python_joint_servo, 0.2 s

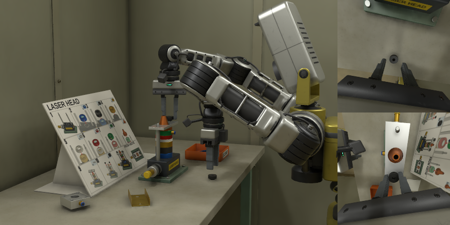R joints 122 10 -101 62 -60 101 -54, 490 -42 192, 0 1 -100, 96 28 0, 26. L joints 125 16 -109 113 119 -71 83, 326 11 51, 0 0 -100, -6 -100 0, 42. Torso joints 228. Base. Camera -50 1498 441, 33 -93 -14, -94 -33 0
right.servo_j([2.130, 0.173, -1.755, 1.076, -1.041, 1.758, -0.947])
right.gripper.move(0.026)
left.servo_j([2.183, 0.278, -1.898, 1.975, 2.080, -1.241, 1.451])
left.gripper.move(0.042)
torso.move(0.228)
base.move(0.000, 0.000, 0.000)

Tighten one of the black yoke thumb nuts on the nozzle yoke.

right.servo_j([2.154, 0.165, -1.804, 1.068, -0.999, 1.741, -0.487])
right.gripper.move(0.000)
left.servo_j([2.183, 0.278, -1.898, 1.974, 2.080, -1.241, 1.451])
